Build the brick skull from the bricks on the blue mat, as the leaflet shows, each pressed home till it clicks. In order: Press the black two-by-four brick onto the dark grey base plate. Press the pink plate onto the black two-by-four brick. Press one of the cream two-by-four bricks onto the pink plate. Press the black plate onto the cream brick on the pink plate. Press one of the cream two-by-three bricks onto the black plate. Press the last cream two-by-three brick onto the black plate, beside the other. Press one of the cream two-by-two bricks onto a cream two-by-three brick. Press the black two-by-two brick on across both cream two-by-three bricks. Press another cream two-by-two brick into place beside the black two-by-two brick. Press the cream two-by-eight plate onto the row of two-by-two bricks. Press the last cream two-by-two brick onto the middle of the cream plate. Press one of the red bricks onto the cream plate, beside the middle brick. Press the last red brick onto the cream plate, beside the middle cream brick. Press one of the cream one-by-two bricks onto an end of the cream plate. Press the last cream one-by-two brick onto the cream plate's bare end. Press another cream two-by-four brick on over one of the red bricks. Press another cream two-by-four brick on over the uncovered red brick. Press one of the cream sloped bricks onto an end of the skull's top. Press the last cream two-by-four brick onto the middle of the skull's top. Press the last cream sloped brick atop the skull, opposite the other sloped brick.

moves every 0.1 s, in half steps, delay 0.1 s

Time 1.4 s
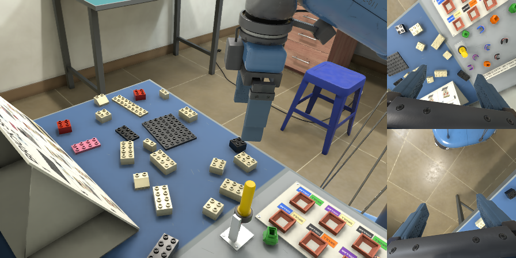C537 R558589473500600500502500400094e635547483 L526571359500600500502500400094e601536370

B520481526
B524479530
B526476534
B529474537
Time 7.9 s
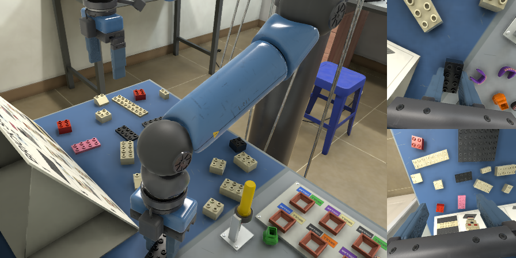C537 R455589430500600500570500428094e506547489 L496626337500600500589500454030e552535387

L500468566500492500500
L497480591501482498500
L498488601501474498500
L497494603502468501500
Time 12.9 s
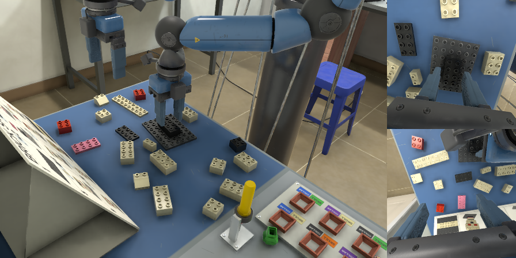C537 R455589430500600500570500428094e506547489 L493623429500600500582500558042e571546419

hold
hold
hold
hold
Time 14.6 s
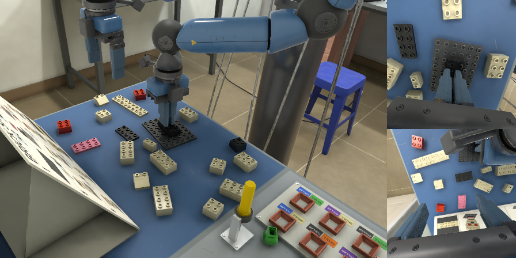C537 R455589430500600500570500428094e506547489 L492625428500600500582500558009e569546420

L504498501500500500500
R498502499500500500460 L504490501
R494508492500502500460 L502478499
R490516483500504500460 L508470494
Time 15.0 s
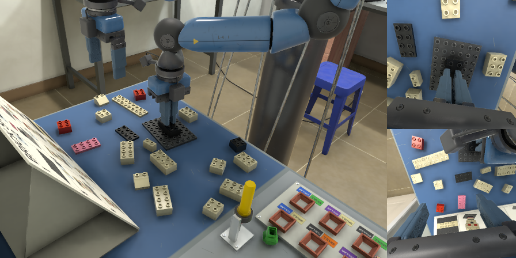C537 R455590429500600500569500428092e506547489 L493623428500600500582500558009e570546419

R487532473500506500460 L526466481
R483548466500508500500 L547466468500500500540
R477564458500508500500 L566468452500500500540
R474576453500508500500 L577472441500500500540
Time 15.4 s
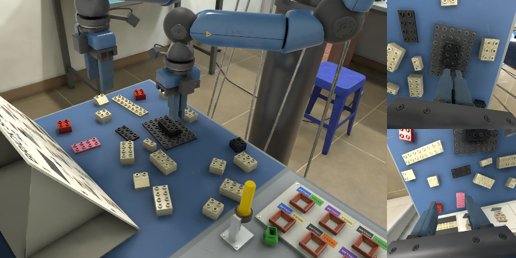C537 R451600422500600500565500424053e501546483 L502615422500600500582500558009e581547418

R473580451499508502500 L584476439500500500540
R474580453498508501500 L585478437501500498540
R478572460498508499500 L585480437499500498526
R484560468500508500500 L587484438498500499500
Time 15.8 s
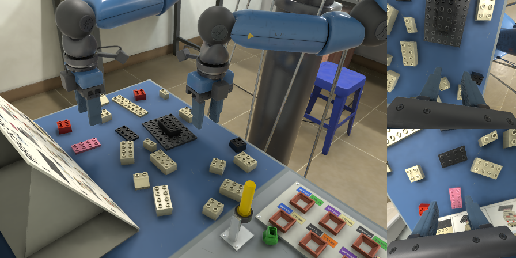C537 R446617412501600500560500420052e494543473 L520610408500600501582500558052e599547419

R489542480499506502500 L587486438
R495526490498504501500 L587490438
R499514498 L576498445
L560506457
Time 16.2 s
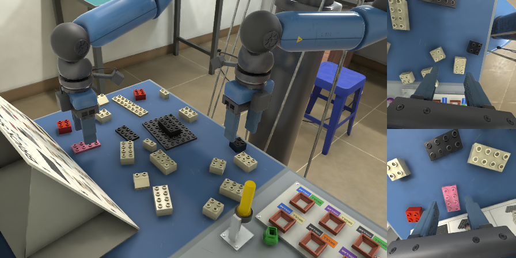C537 R444624409500600500558500418052e491541469 L538608395499600501582500558052e611543429

L539512472
L520516483
L509512492
hold
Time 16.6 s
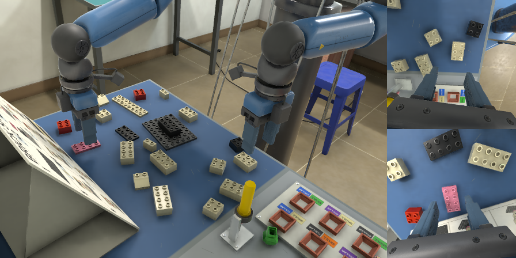C537 R444624409500600500558500418052e491541469 L544611391500600500582500558052e611543433

hold
hold
hold
R496510499
R495522496500500500490
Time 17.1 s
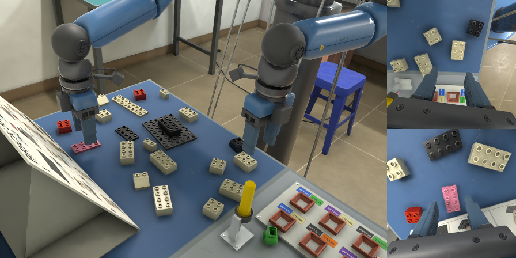C537 R444624409500600500558500418052e491541469 L544611391500600500582500558052e611543433

R497528497
R498530499
R498524499
R500516500500500500460
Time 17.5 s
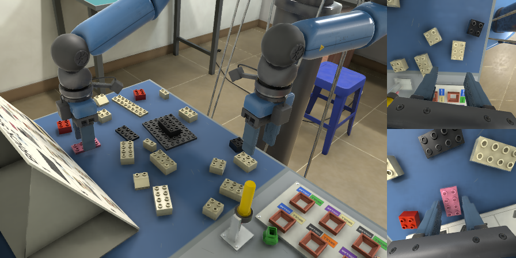C537 R443631408500600500558500418042e488540466 L544611391500600500582500558052e611543433

R502508501500500500460
R502502501500500500469
hold
hold
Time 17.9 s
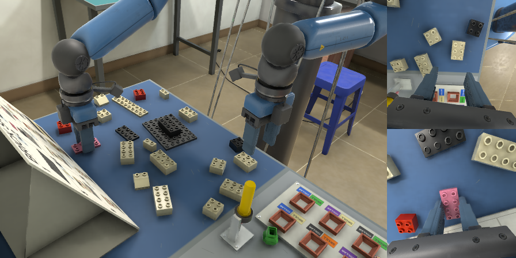C537 R443632408500600500558500418031e488539465 L544611391500600500582500558052e611543433

R500492500
R502478501
R508462502
R518456509500496500500
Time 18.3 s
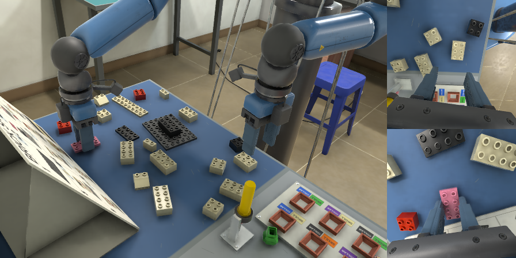C537 R443629408500600500558500418031e490541468 L544611391500600500582500558052e611543433

R541460518500482500500
R564468525500466500500
R575478530500450500500
R577484530502440501500
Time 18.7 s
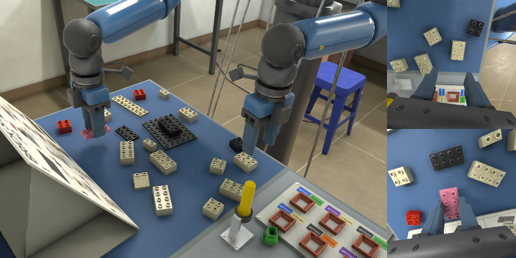C537 R453620412500600499572500430031e500545478 L544611391500600500582500558052e611543433

R579490531502434501500
R579492531501434498500
R577494530501434498500
R579496531501434498500
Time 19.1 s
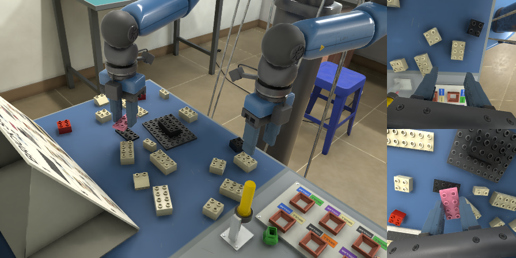C537 R470618419500600500596500472031e509547490 L544611391500600500582500558052e611543433

R579500531501434498500
R575502530500434500500
R563508526500434500500
R550514521501436498500
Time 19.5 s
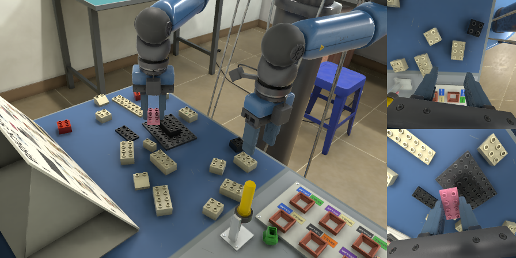C537 R487618426499600500597501523031e514547502 L544611391500600500582500558052e611543433

R532518511501446498500
R515518506499458498500
R504510501498476499500
hold
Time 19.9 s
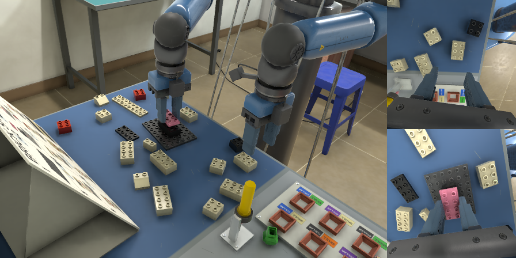C537 R493622429500600500582500557031e514547504 L544611391500600500582500558052e611543433

hold
hold
R502508499
R505516497
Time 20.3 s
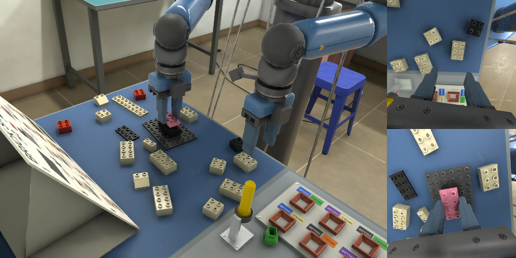C537 R493622429500600500582500558031e514547504 L544611391500600500582500558052e611543433

R502514499
R500508500
R500512500
R500518500
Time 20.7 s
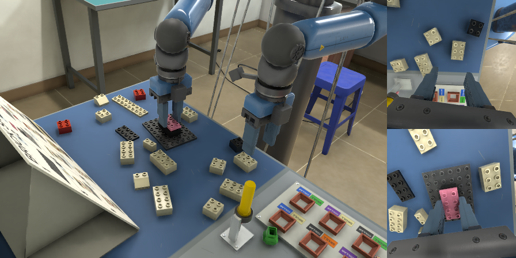C537 R494624428500600500582500557031e514547503 L544611391500600500582500558052e611542433

R500524500
R500530500
R500532500
hold
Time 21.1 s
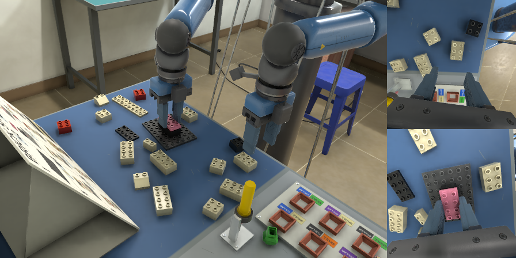C537 R494626428500600499582501558032e513547503 L544611392500600500582501558052e611542433

hold
hold
R499510502
R499500502502500501500
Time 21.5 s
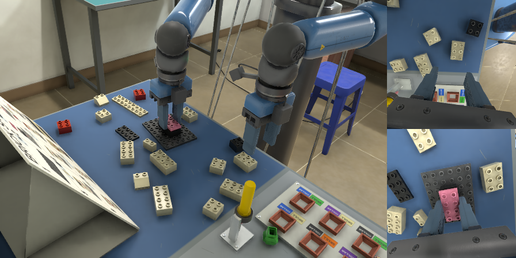C537 R494626428500600500582500558031e513547503 L544611391500600500582500558052e611543433

hold
R499502502
hold
R499502504
